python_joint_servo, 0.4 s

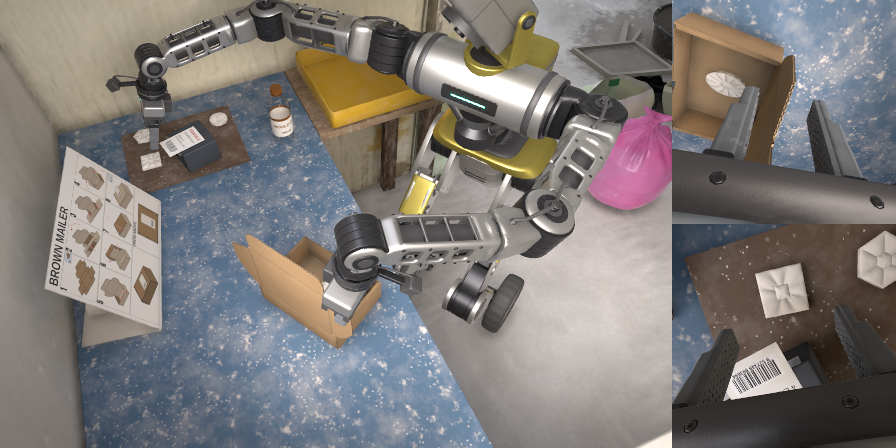R joints 107 81 -116 56 95 -67 8, 414 -694 99, 26 -17 -95, -56 -83 0, 76. L joints 95 6 -73 47 -93 101 -41, 570 43 213, 0 -13 -99, 99 13 -1, 40. Torso joints 256. Base. Camera 887 305 975, -46 -40 -79, -60 80 -5
right.servo_j([1.873, 1.416, -2.016, 0.972, 1.649, -1.168, 0.139])
right.gripper.move(0.076)
left.servo_j([1.657, 0.108, -1.277, 0.826, -1.618, 1.764, -0.707])
left.gripper.move(0.040)
torso.move(0.256)
base.move(0.000, 0.000, 0.000)

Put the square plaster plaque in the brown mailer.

right.servo_j([1.595, 1.271, -2.018, 0.737, 1.894, -0.986, 0.009])
left.servo_j([1.657, 0.109, -1.277, 0.828, -1.618, 1.764, -0.706])
